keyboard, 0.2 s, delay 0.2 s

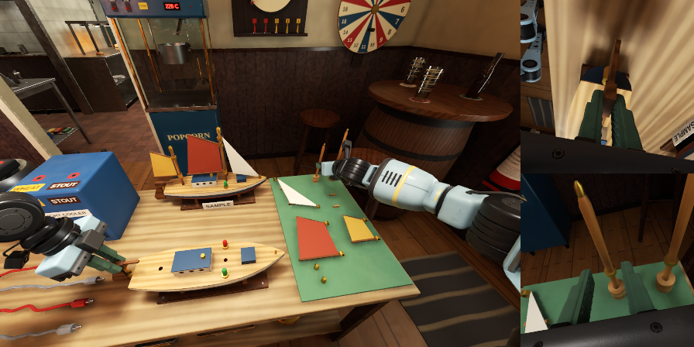R 262 462 621, -16 51 85, 98 1 17, 32. L -339 442 203, 34 94 5, -14 0 99, 11. Base. Head -8 39. Camera 586, 0 63 77, 100 0 0

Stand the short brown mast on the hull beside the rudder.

R> a1 f2 w6 L> f4 x3
